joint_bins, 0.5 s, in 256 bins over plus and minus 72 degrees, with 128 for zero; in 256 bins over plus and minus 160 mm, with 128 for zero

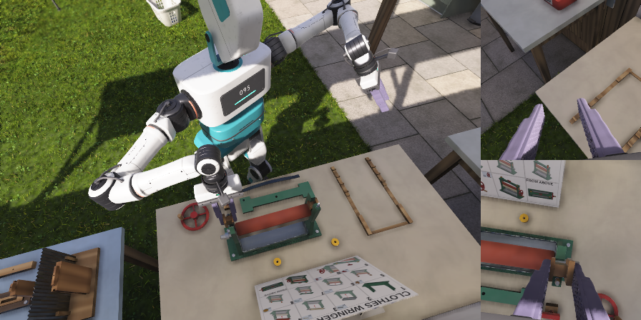R joints 92 69 -73 127 -93 103 83, 399 -315 293, 23 -12 -97, -45 -89 0, 30. L joints 136 73 -121 125 -110 86 78, 482 401 347, 54 30 -79, 50 -87 0, 49. Torso joints 389. Base. Camera 656 -399 1017, -46 30 -84, 66 75 -9

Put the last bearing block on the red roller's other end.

123 129 125 130 122 123 129 40 128 128 128 128 128 128 128 98 128 128 128 128
